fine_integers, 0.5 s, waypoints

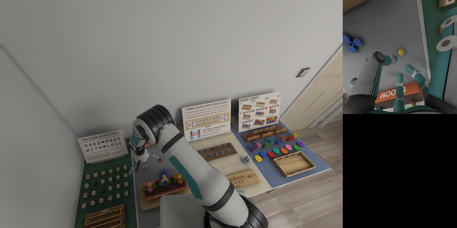R 461 355 65, 0 -1 -100, 87 49 -1, 37, tips 0 -22 146, 113 -36 129, 13 18 146, -21 29 147, -111 -36 131. Base. Camera 23 186 1009, 69 -4 -72, -5 -100 0
46144,35470,6536,15882,27099,-120,3699,0,-2223,14627,11284,-3642,12899,1288,1777,14642,-2078,2854,14682,-11094,-3625,13094,0,0,0

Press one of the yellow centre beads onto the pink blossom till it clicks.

45460,35592,5271,15780,27209,-23,2947,0,-2196,14696,11280,-3744,12906,1309,1790,14721,-1411,1967,14622,-11266,-3695,12919,3,0,0
